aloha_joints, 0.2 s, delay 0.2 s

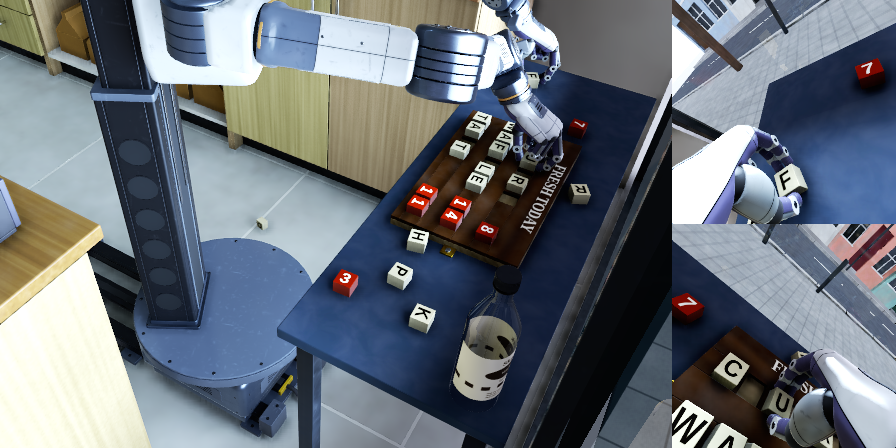R joints 89 14 -115 82 -125 74 -71, 634 -69 794, -1 0 -100, 88 -48 -1, 26, tips 15 27 124, 24 68 125, 6 68 125, -10 43 56, -22 42 51. L joints 68 40 -82 74 51 -50 43, 701 248 781, 0 0 -100, -100 4 0, 31, tips 15 -23 124, 23 -70 126, 6 -70 125, -10 -40 66, -21 -39 60. Torso joints 637. Base. Camera 257 -1086 1588, 1 72 -69, 100 1 3
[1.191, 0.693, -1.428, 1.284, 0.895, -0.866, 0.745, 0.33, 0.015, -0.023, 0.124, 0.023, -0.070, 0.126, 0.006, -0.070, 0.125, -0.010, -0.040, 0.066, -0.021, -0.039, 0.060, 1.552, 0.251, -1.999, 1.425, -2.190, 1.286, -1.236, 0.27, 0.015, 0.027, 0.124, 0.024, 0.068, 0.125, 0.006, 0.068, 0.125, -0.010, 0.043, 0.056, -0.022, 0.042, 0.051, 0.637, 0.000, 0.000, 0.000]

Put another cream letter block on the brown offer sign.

[1.191, 0.693, -1.428, 1.284, 0.895, -0.866, 0.745, 0.13, 0.016, -0.034, 0.122, 0.023, -0.064, 0.124, 0.006, -0.064, 0.123, -0.010, -0.040, 0.064, -0.021, -0.039, 0.058, 1.553, 0.250, -1.999, 1.424, -2.190, 1.287, -1.237, 0.38, 0.015, 0.022, 0.124, 0.024, 0.074, 0.125, 0.006, 0.072, 0.125, -0.010, 0.043, 0.056, -0.021, 0.041, 0.051, 0.637, 0.000, 0.000, 0.000]
